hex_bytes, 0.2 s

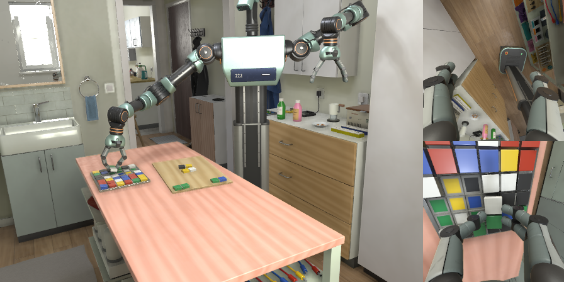R -471 515 1543, -18 98 -9, -87 -20 -45, 25, tips 0 -21 146, 12 21 146, -12 21 147. L 524 172 1628, 0 100 0, -100 0 4, 126, tips 0 75 145, 12 -74 147, -12 -74 147. Base. Camera 564, -1 26 97, 100 4 0

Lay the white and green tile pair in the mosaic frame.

7FE7EE8807F7813825EB7800800800800800800800800800800800800800800800000800800800800800800800800800800800800
